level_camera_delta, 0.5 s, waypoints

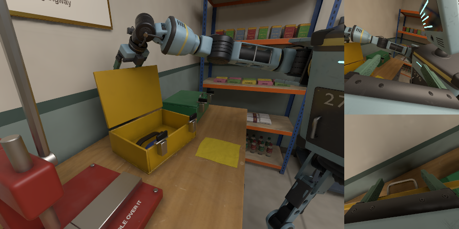R -202 74 702, -53 73 44, 64 0 77, 100. L 337 -85 240, 8 7 99, 100 5 -8, 110. Camera 390, -1 38 92, 100 2 0

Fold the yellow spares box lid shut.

R507504495496500495494 L499500500500500500500
